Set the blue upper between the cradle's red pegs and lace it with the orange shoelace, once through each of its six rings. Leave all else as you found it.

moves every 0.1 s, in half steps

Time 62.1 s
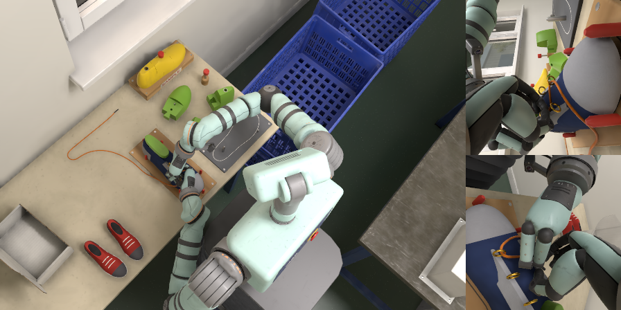C569 R499895381475594523463513408006t514526590i515553592m505536562e577857432 L502897380437562547463529412000t513467591i516457592m506462553e509895270

Rt500504500
Rt500503500i500495500
Ri500495500
Rt500502500
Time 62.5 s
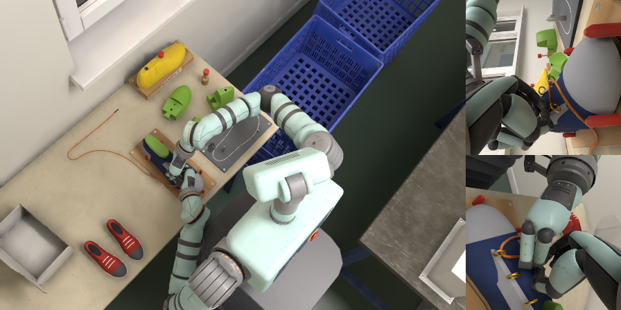C569 R499895381475594523463513408000t514529590i515547592m506536562e577857432 L502897380437562547463529412000t513467591i516457592m506462553e509895270

Rt500503500i500495500
Rt500504500i500496500
Rt500504500i500499500
Rt501502499i501497498
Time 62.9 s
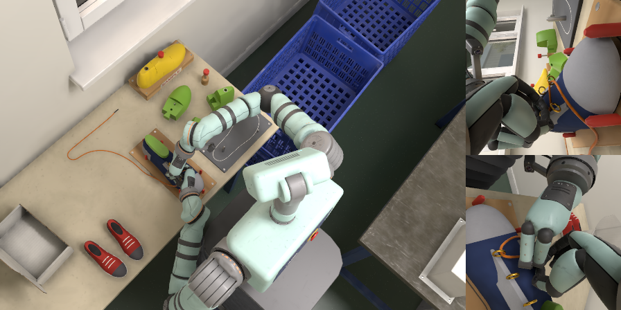C569 R499895381475594523463513408000t514532591i516544592m506536562e577857432 L502897380437562547463529412000t513467591i516457592m506462553e509895270

Rt501505496i501494495m500500498
Rt501508495i502491494m500500497
hold
Ri502491495m500500497
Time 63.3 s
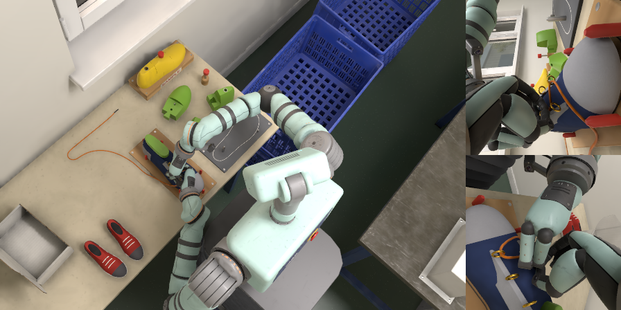C569 R499895381475594523463513408000t515532590i516544591m506536559e576857432 L502897380437562547463529412000t514467591i516457592m506462553e509895270

hold
Rm500500497
hold
hold
Rt502512492i503488491m500500498 Lt502493496i501507495m500500501
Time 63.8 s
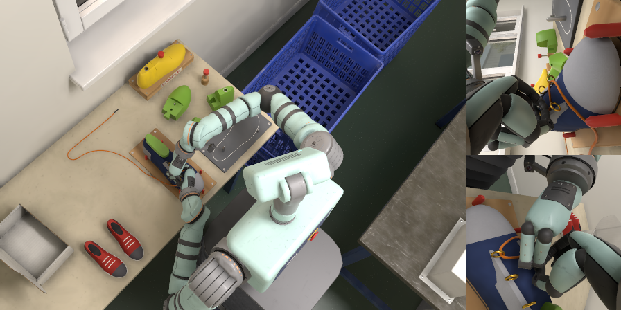C569 R499895381475594523463513408000t515532590i516543592m506536556e576857432 L502897380437562547463529412000t514467591i516457592m506462553e509895270

Rt502514491i503486490 Lt502498497i501501497m500500502
Rt502515491m500501498 Lt501504499i499494499m500501507
Lt500508501i497490501m500500507
Rm500501499 Lt500506501
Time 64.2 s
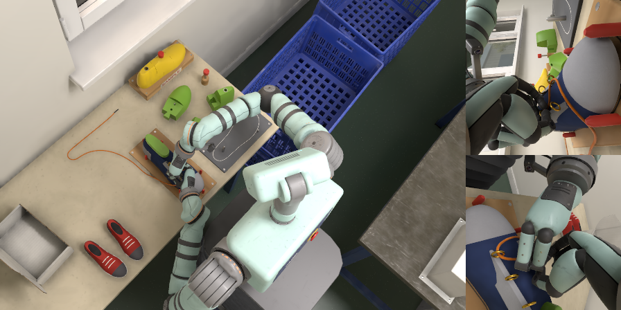C569 R499895381475594523463513408000t515533590i516543592m506537554e577857432 L502897380437562547463529412001t515470590i516451591m506463559e509895270

Rm500501499 Lm499500504
Li499499500
Lm500501502
Rt502513492i503487491 L502496499
Rt501508495i502491494
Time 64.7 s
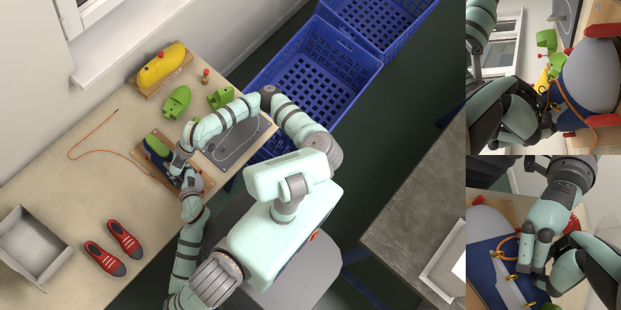C569 R499895381475594523463513408000t515533590i516543592m506538553e577857432 L502897380437562547463529412003t514472590i515449592m505463563e509895270

Rt501506497i502493496 L504494495
R500496500502500504500 L508488494
R497492499503498510500 L511484492
R496488497504498512500 L514482488
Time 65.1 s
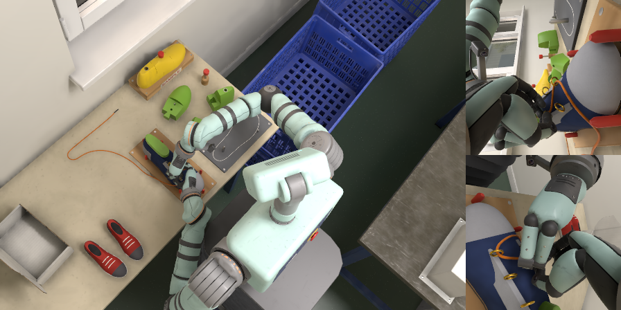C569 R498895381472593524463512408000t515532591i516543592m506538553e577858432 L503895379437562547463529412003t514472590i515449592m505464563e510895270

R498482496503500510500 L514476488
R500476496502500508500 L513474491
R496472500499500503500 L507472496496504502500
R489468510494502497500 L499472503492512502500
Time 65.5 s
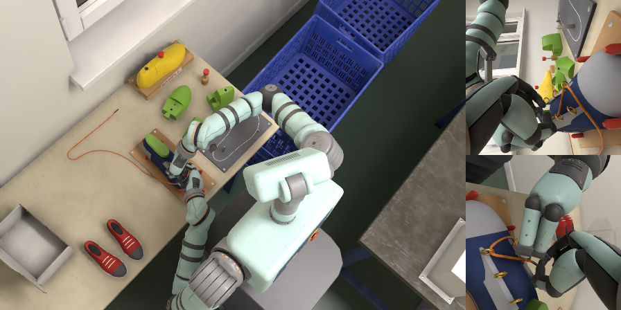C569 R497890381467591525463511408000t515532591i516543592m506538553e577856433 L506890377437562547462528412003t514472590i515449592m505464563e510896271

R486466521490502494500 L489474510488520502500
R485466528489502492500 L483474515483524502500
R485468528487504493500 L482474518481526503500
R487474523488504495500 L483474520481528503500
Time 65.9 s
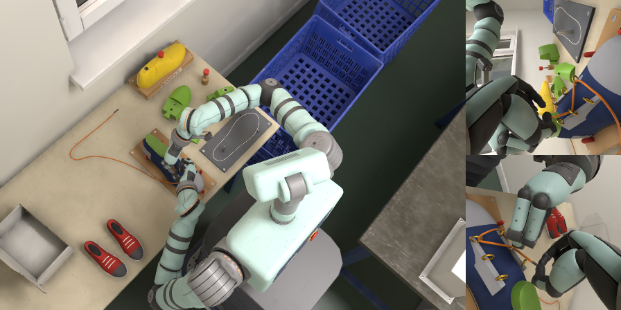C569 R494884386472594518462507408000t515532591i516543592m506538553e576851435 L503885380443566549449518416003t515472590i515449592m505464563e495891279

R492480515494502497500t501509495i502492494 L484476517483526502500
Rt501510494i502490493 L489480513488520502500
Rt501509495i502491494 L494486505492512502500
R502496499500500500500
